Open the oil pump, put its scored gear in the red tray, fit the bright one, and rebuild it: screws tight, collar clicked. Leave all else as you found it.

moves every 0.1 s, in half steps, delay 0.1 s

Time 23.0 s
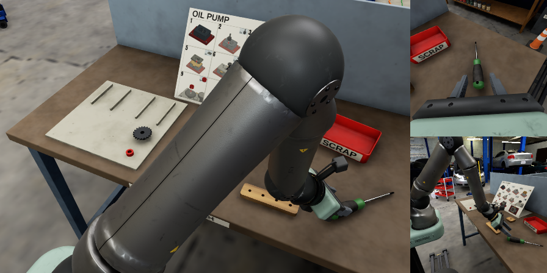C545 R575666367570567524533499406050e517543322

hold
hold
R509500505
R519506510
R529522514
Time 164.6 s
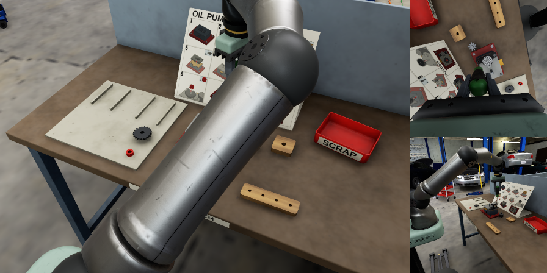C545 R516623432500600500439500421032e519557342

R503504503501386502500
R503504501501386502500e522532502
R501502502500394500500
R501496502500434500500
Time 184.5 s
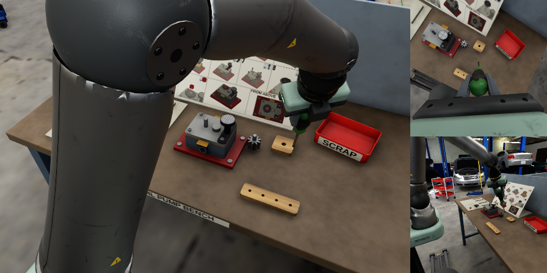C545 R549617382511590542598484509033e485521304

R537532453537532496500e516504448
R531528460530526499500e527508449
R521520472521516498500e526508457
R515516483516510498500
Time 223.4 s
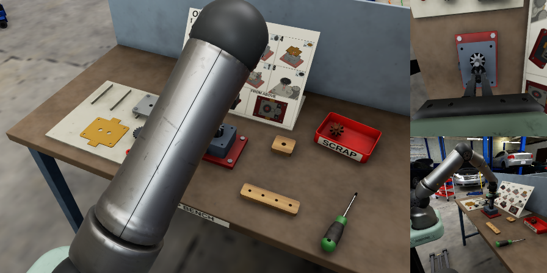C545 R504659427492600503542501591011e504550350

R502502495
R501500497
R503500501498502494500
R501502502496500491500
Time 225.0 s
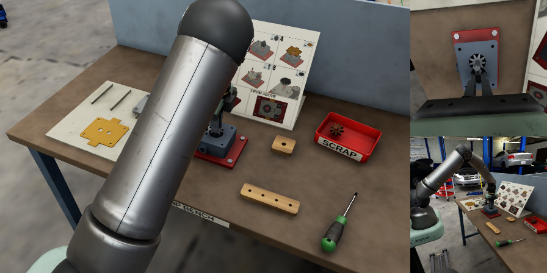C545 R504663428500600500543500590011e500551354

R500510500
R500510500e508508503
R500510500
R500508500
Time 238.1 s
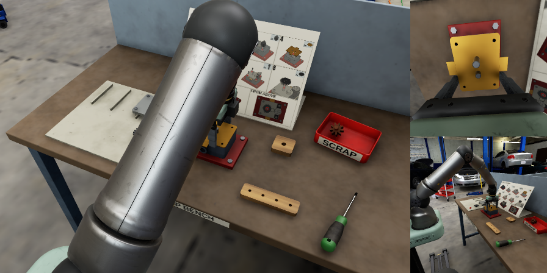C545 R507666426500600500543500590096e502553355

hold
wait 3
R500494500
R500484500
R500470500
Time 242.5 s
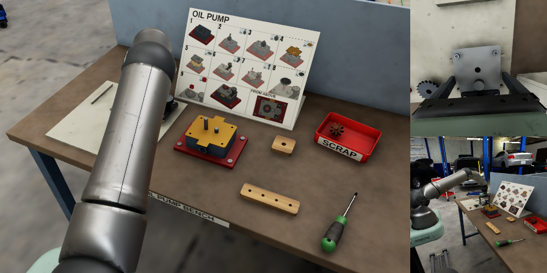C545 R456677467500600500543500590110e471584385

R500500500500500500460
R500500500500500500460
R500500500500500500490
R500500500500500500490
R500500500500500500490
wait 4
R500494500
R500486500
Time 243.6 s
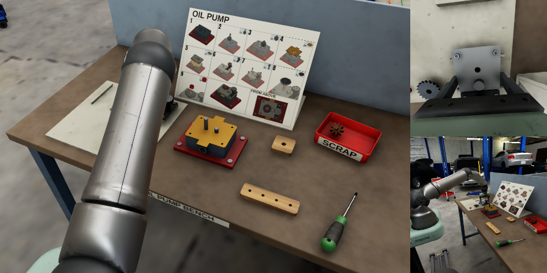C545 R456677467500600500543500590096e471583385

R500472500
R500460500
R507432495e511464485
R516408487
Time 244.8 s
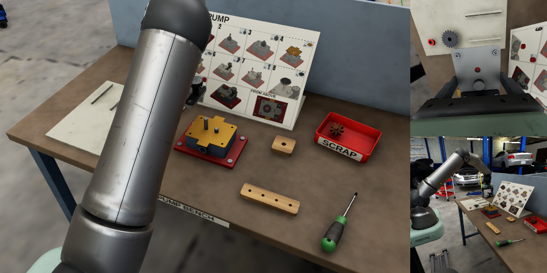C545 R484646443500600500543500590096e489550360

R581500434
R575508438e536480456
R555516455
R534520472
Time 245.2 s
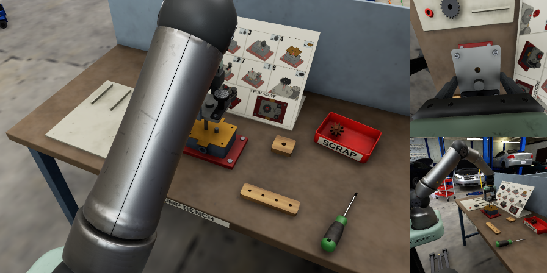C545 R499647431500600500543500590096e495546352

R515520488
R505518496
R502512499
R500506500
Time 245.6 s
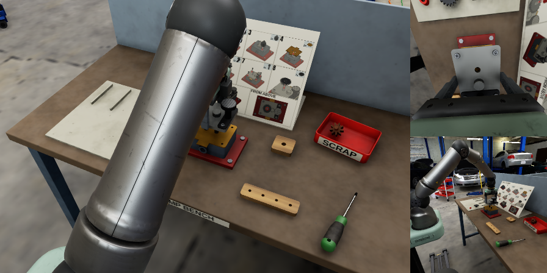C545 R502652429500600500543500590096e497547351

R500502500
hold
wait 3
R499498498
R499500498
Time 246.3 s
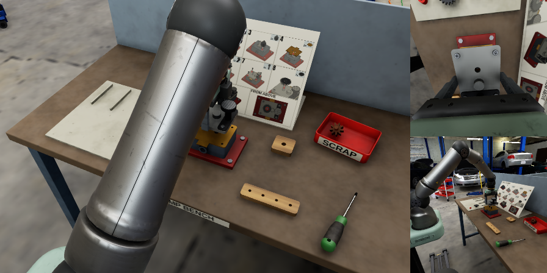C545 R502653429500600500543500590096e497547352

R500504500
R500508500
R500508500
R500508500
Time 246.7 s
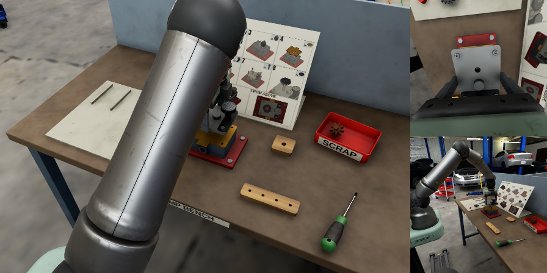C545 R502654429500600500543500590096e497548352

R500508500
R499508498
R499508498
R500508500
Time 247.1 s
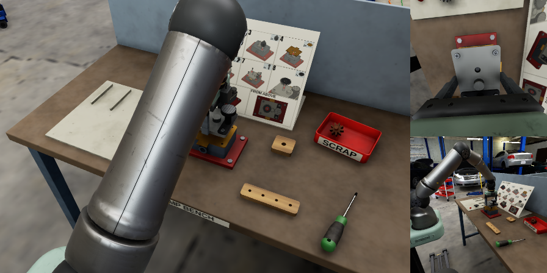C545 R502657429500600500543500590096e498549353

R500510500
R500508500
R500508500
R500508500
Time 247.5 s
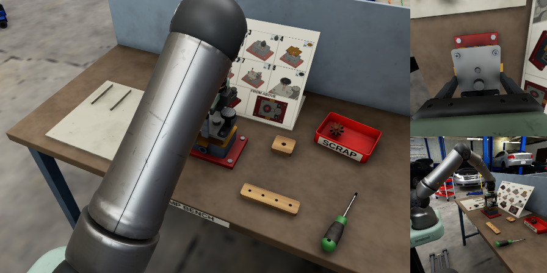C545 R502659429500600500543500590096e498550354

R500508500
R500508500
R500508500
R500508500
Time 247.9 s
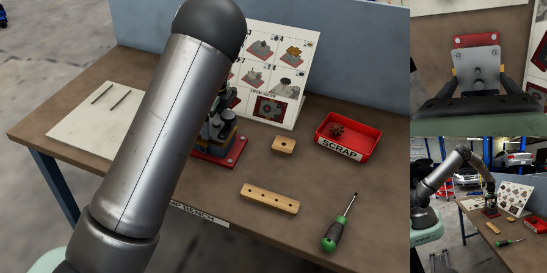C545 R502662429500600500543500590096e498551355

R500508500
R500508500
R499508498
R499508498
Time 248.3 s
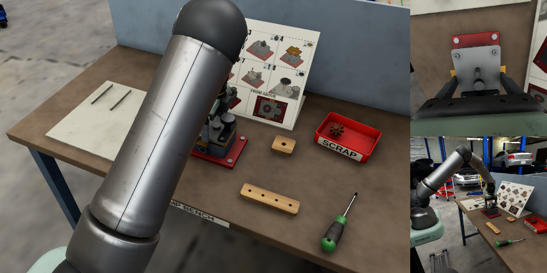C545 R502665429500600500543500590096e499552356

hold
R500500500
hold
hold
R500502500500500500514
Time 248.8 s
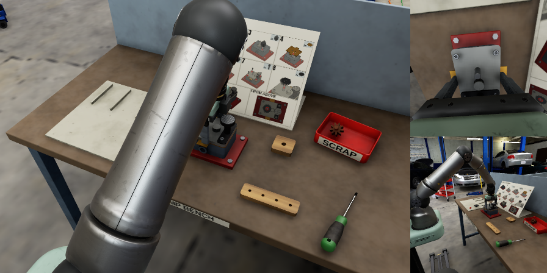C545 R501666429500600500543500590096e499552356

hold
hold
hold
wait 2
R500492500
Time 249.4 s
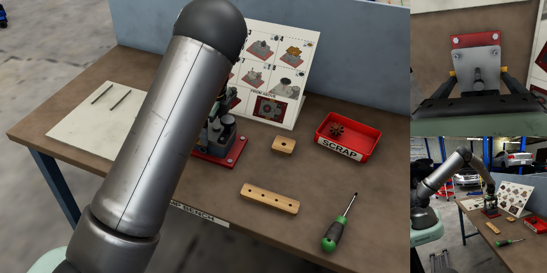C545 R501666429500600500543500590110e499552357

R500478500
R502452499e502478478
R503432497503502501500
R510416487508506503500
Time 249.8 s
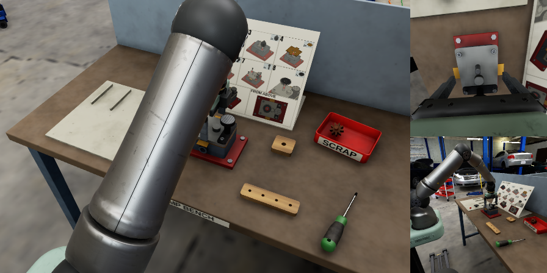C545 R502658429500600500544500590110e498550354

R512412480512510504500
R510444483e510470453
R504482494e530502477
Re537516490
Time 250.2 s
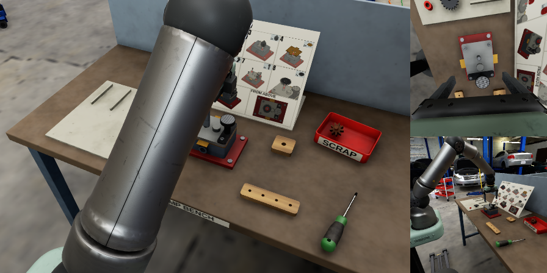C545 R504644425499600507548495588110e498541343

Re536516492
R506488489507506502460e529498471
R524468467521518505460e513466428
R537456447532528509460
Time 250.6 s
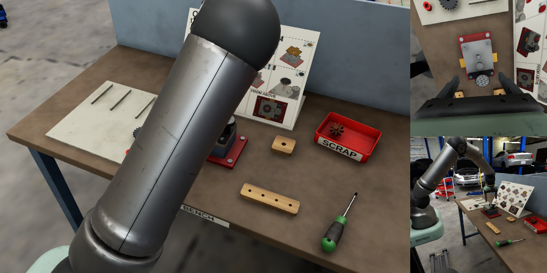C545 R505642424498599511551492586076e505543339

R542468438536530509480
R546486441536530509500
R545496439536530509500
R545500439536530509500
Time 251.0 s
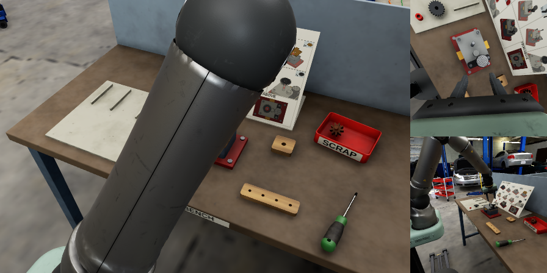C545 R514637410497593538570475567050e503532317

R545502439536530509500
R547502439536530509500
R549502438536530509500
R551502439536530509500
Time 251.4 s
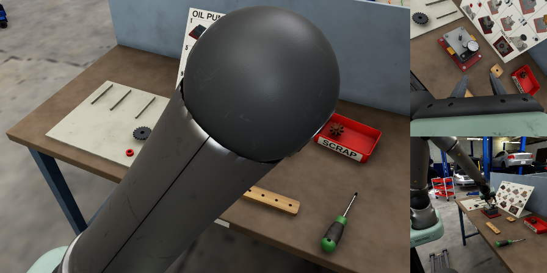C545 R526637395504577564586465537050e508531292

R554500440536530509500
R556498439535530508500e543554391
R558500440535530508500e538564390
R560502440536530509500e539582386
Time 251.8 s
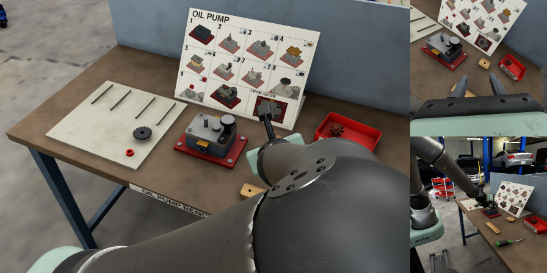C545 R536637383515560578593464510050e516539273

R566506438536530509500
R567510435536530509500
R567514435536530509500
R563518430536530509500
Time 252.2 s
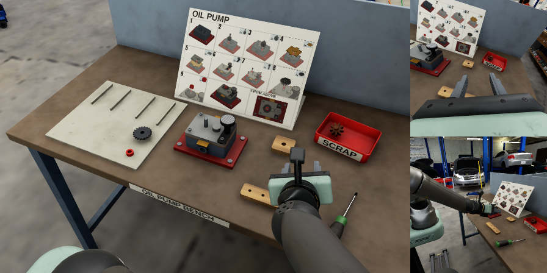C545 R550638369531539587594472479050e523561247

R555526427535530508500e483644397
R544538427535530508500e470654407
R533554427533530508500
R523566433531526507500
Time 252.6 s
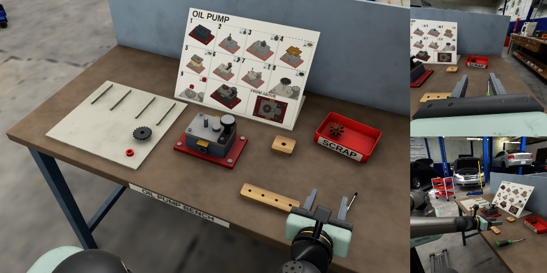C545 R561645353549518585587487452050e519592224

R513576450524520506500
R505574468517514504500e453618480
R500560483510508503500
R497544493
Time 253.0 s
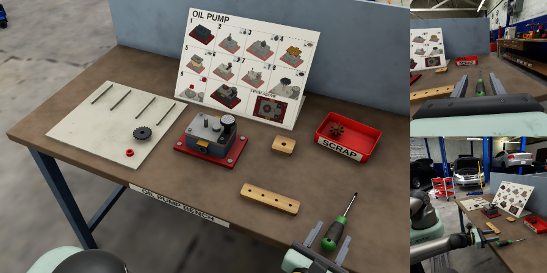C545 R564662343561506579579499439050e505630214

R497532497
R497520499
R497512499
R500508500
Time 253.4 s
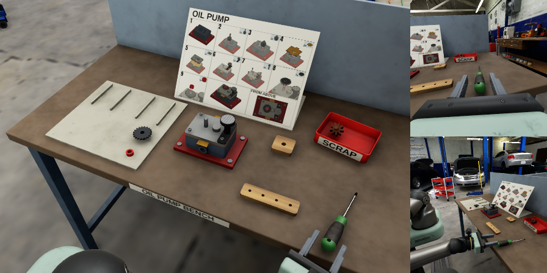C545 R563667342561506579579500439050e503635213

hold
hold
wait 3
R504506505
R510516513
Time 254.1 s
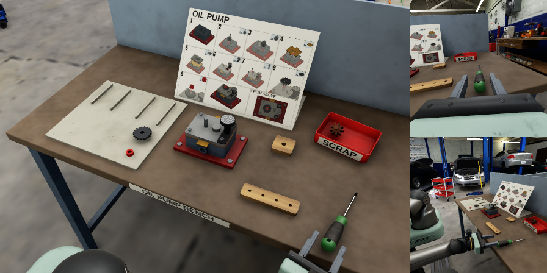C545 R563667343561506579579500439050e503636214

R518530525
R524538534
R526536533e533530534
R522528528e538508530
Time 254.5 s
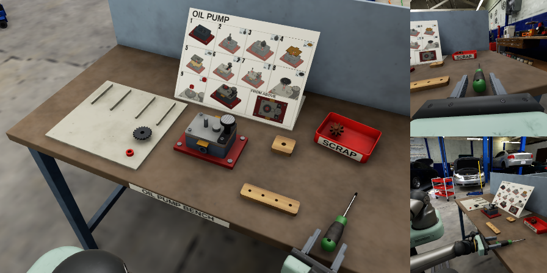C545 R567673347561506579579500439050e507641218

R517520521e536496525
R512512515e529490519
R506506510
R505502507
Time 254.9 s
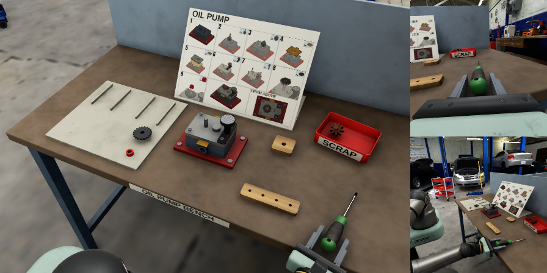C545 R571678352561506579579500439050e515642224

R503500503
hold
hold
R500500500500500500460
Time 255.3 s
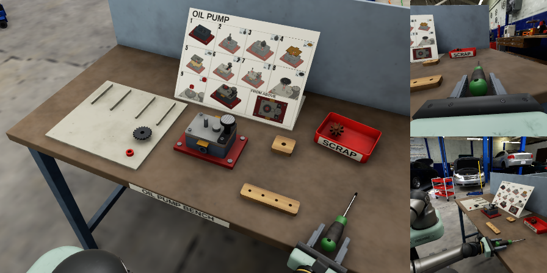C545 R572678353561506579579500439050e516642225

R500500500500500500460
R500500500500500500460
hold
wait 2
R500490500
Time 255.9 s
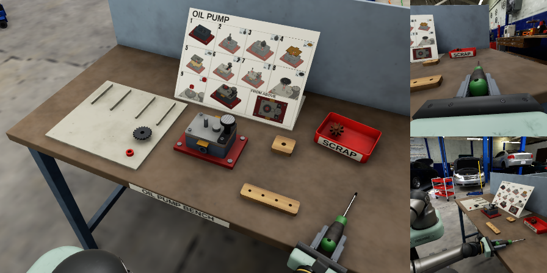C545 R572678353561506579579500439033e516642225

R500476500
R500454500497500503500
R500434500492500507500
R497418503485498510500
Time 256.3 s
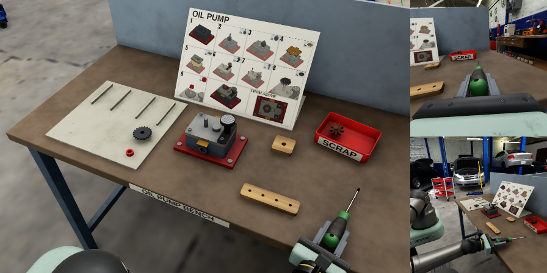C545 R572671353561509579579500439033e518636224

R494408507477496513500
R488404513471494514500e522290541
R480406521467490513500e497296546
R474414525463484510500e474308560
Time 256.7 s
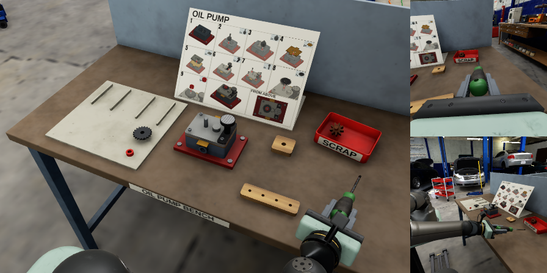C545 R570651355556529578582497442033e526597229

R469422530461480509500e457314575
R468434534462480508500e443328591
R466444535466478507500e433346604
R466450535466478507500e420358618
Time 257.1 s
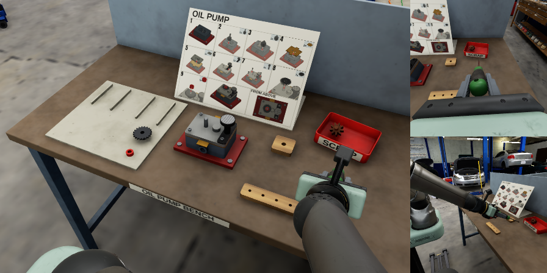C545 R563635362542555573590488457033e517556246

R463454536465476505500
R460456541463474504500
R457460545462470502500
R454460546462468502500
